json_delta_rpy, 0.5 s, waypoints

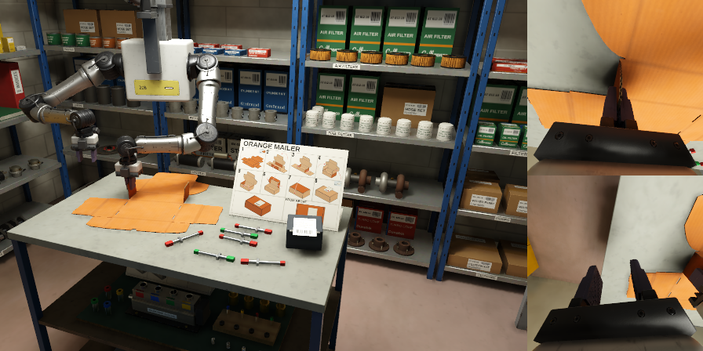R 369 -247 137, 0 -4 -100, -11 99 -4, 45. L 457 -39 53, 0 0 -100, 9 100 0, 2. Base. Camera 1986 533 759, -92 -1 -39, -2 100 2

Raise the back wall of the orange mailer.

{"right": {"position": {"x": 0.5, "y": 0.3, "z": -0.4}}, "left": {"position": {"x": -68.8, "y": 4.7, "z": 0.8}, "rotation": {"roll": -0.4, "pitch": 0.1, "yaw": -31.5}, "grip": 0.00}, "base": {"forward": 0.0, "left": 0.4, "turn_left": 0.0}}
